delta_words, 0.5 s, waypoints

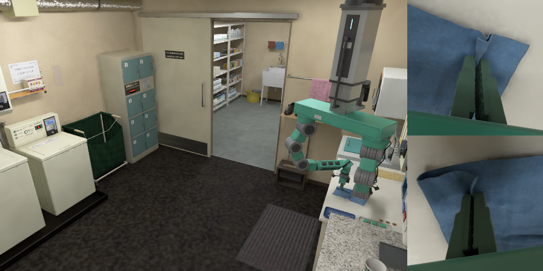R 1234 1358 1852, 0 100 0, -56 0 -83, 2. L 1111 1358 1952, 0 100 0, 57 0 82, 4. Base. Camera 1359, 0 40 91, 100 0 0

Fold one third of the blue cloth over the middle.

R down 1 tipaway 0 close 2 L left 1 down 6 tipaway 2 tipright 1 open 2 B500500500
